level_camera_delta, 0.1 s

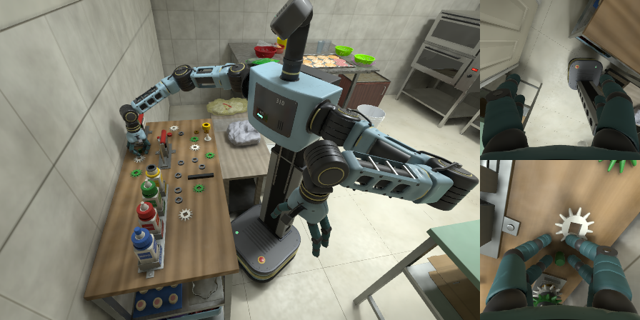R -482 747 880, -1 100 -1, -81 -1 -59, 19, tips 19 -20 131, 19 16 129, -19 20 131, -19 -20 131. L 171 488 299, 0 100 0, -65 0 76, 112, tips 19 66 131, 19 -66 131, -19 -66 131, -19 66 131. Base. Camera 1628, 3 66 75, 100 -5 0

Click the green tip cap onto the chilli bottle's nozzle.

R500503500501500500508t500503500i500506503m500497500r500502500 L499500500500500500500 B500500500
